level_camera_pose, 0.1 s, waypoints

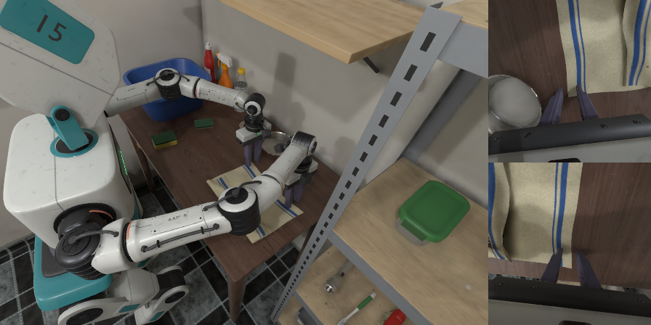R 207 748 517, 6 99 -9, 82 0 58, 33. L 68 746 708, 4 100 -5, -81 0 -58, 32. Base. Camera 769, 3 73 68, 100 -5 0
R552687379506599491582500558033 L517686427504600495419500442032 B500500500

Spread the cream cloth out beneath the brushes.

R551689379505599491581501558024 L516689427503600495419500442024
